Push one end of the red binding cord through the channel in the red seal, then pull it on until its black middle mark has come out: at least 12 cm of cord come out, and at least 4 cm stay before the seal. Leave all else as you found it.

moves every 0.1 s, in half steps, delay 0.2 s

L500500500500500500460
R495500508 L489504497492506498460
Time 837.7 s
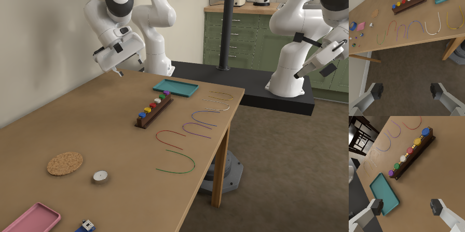C532 R455582481553577465416542466080e468469582 L595570427428569496535541584080e640468527

R490500518 L473508493480516494460
R478500532 L452514490467528487500
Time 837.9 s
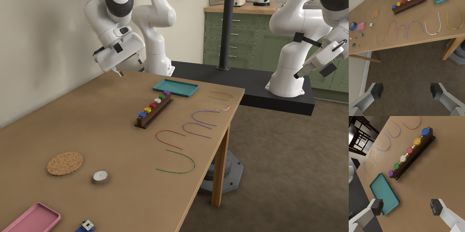C532 R455582482553577465416542466080e468469582 L595570427428569496535542584080e640468527

R466500549 L437516485456536485460
R456500562 L429520483450542483462
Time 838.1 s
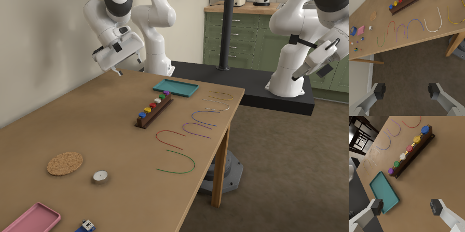C532 R454582484553577465416542466080e468469583 L591571426430571495544548576061e639468525

R454500570 L426520482451544481500
R453500569 L426522482452544478500
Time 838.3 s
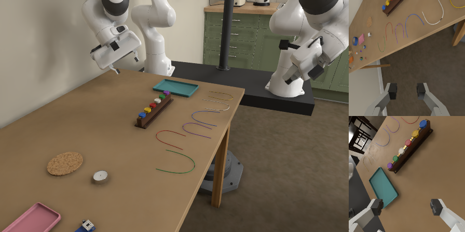C532 R450582490553577465416542466080e468468587 L584573424433574493557558559023e637468523

R455500565 L424522483452546478500
R466500551 L426522482454548479500
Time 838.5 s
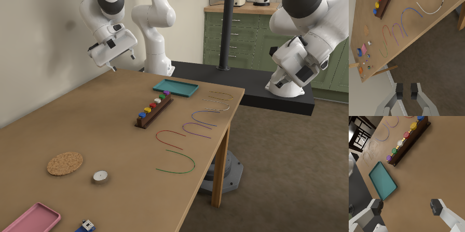C532 R444582498553577465416542466080e469468591 L576576422437577490570561537013e634468518

R476500538 L426522482458548477500
R486500520 L426524482459550476500
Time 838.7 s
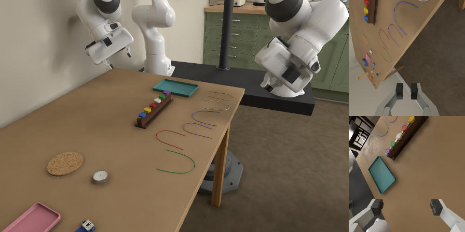C532 R440582504553577465416542466080e470468595 L568578420442580487579560512013e631469514

R495502508 L426524482460550477500
L426524482462552476500
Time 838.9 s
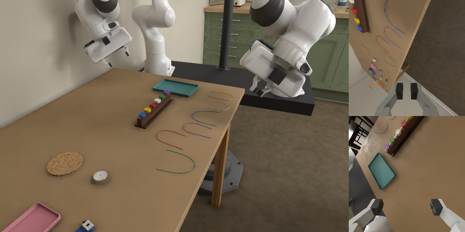C532 R438582508553577465416542466080e471468597 L560581418447583485585552487013e626471509

L424524483464552475500
L424526483467554476500
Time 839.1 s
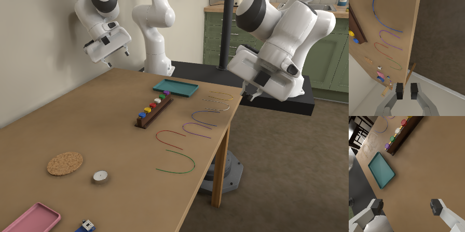C532 R437582508553577465416542466080e471468597 L552583416451585483584541464013e622473505

R500500500 L428526481468554475500
L428526481470554474500
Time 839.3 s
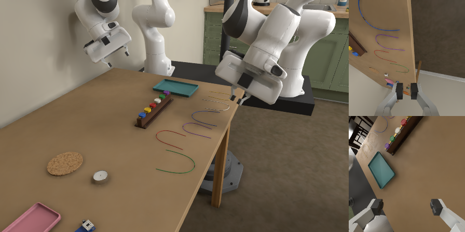C532 R437582508553577465416542466080e471468597 L543586414456588481577527442013e617475500

L424526483473556474500
L427528484477558474500
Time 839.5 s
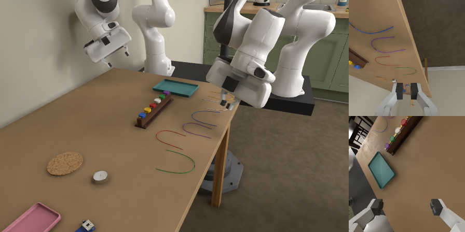C532 R437582508553577465416542466080e471468597 L536589412461590480565512425013e612478496

L429530483480558475500
L427530484483558475500
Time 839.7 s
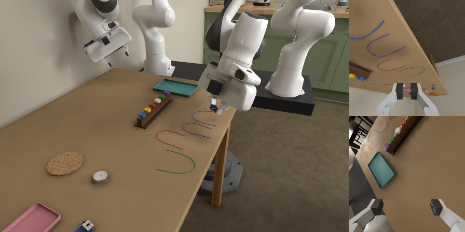C532 R437582508553577465416542466080e471468597 L527592410466592480548498412013e607482493

L426532482484558474500
L428532481487560475500
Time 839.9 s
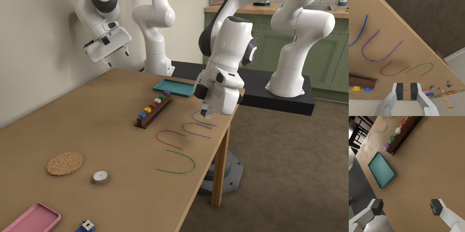C532 R437582508553577465416542466080e471468597 L519595408471594481526488404013e602486490

L430534482492560475500
L436534483496556479500
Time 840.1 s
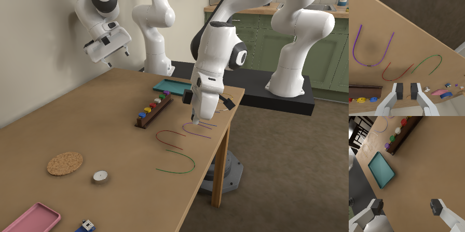C532 R437582508553577465416542466080e471468597 L511599407476595482502482402013e596492487

L441532487499550482500
L453526489499540487500
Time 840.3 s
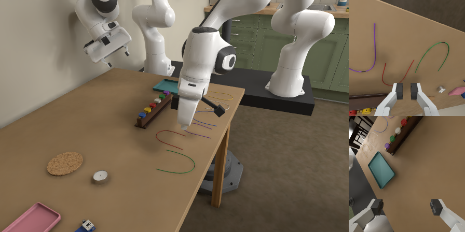C532 R437582508553577465416542466080e471468597 L504602405482597484478481404013e591498483

L464520491501530490500
L480512494501518495500
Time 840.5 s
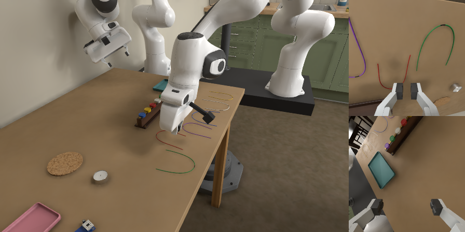C532 R437582508553577465416542466080e471468597 L498606403486598487460483410013e588505480

hold
hold
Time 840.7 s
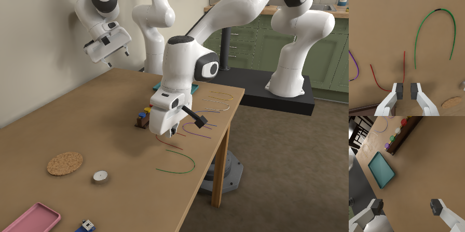C532 R437582508553577465416542466080e471468597 L494608403488599490450485415013e585511478

L500498500500500500500
hold
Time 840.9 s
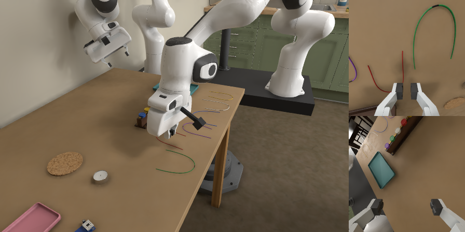C532 R437582508553577465416542466080e471468597 L494608403488599490449485415013e585512477

hold
L500508500503500498500
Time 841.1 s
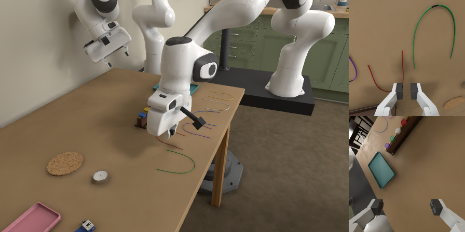C532 R437582508553577465416542466080e471468597 L494608403488599490449485415013e585512477

L500518500506498491500
L501528502509498488500
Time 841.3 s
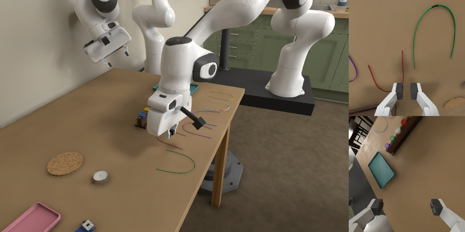C532 R437582508553577465416542466080e471468597 L494608403489599490449486415013e585512477

L500528504512498488500
L502526503510498489500
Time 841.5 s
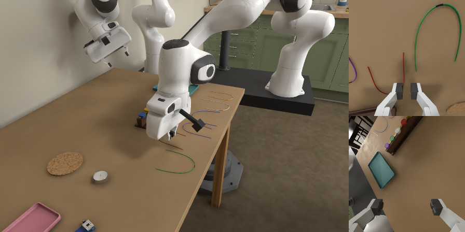C532 R437582508553577465416542466080e471468597 L494610403493599493449490415013e584515476

L501524502505498492500
L499520503502500496500
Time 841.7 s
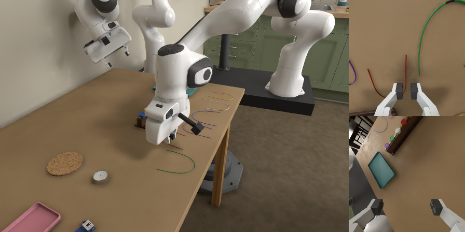C532 R437582508553577465416542466080e471468597 L494613403497600498449496414013e582519475

L500514500
L502510499502500499500
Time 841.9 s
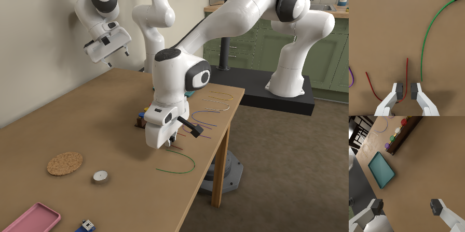C532 R437582508553577465416542466080e471468597 L494616403499600499450499414013e581522475

L500506500
hold
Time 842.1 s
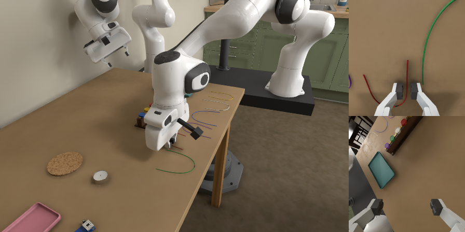C532 R437582508553577465416542466080e471468597 L494617403500600500449500414013e581523475

hold
hold
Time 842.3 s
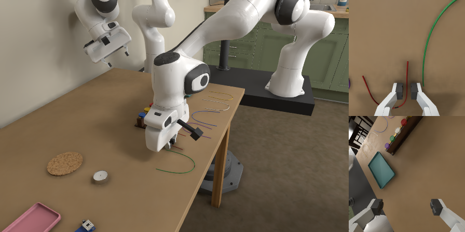C532 R437582508553577465416542466080e471468597 L494618403500600500450500414013e581524474

L500500500500500500495
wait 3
L500500500500500500497
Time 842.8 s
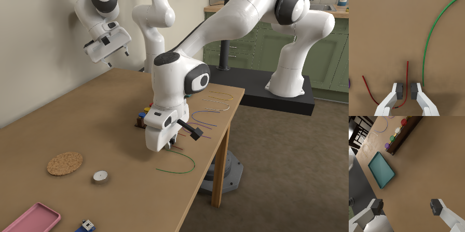C532 R437582508553577465416542466080e471468597 L494618403500600500450500414011e581524474

hold
L500496500
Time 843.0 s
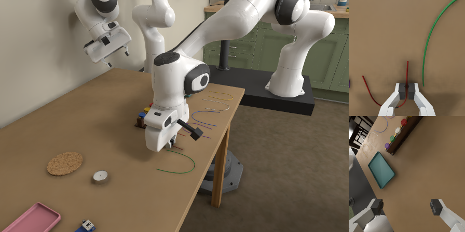C532 R437582508553577465416542466080e471468597 L494618403500600500450500414000e581524474

L500484500498494501500
L500466500498486504500
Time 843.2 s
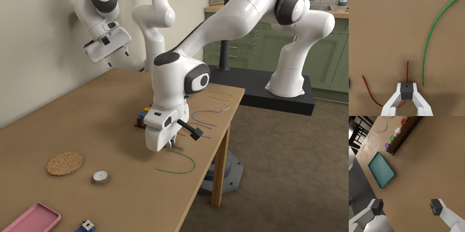C532 R437582508553577465416542466080e471468597 L494618403500600500450500414000e581524474

L498446501496478505500
L499428498496470505500e506454522
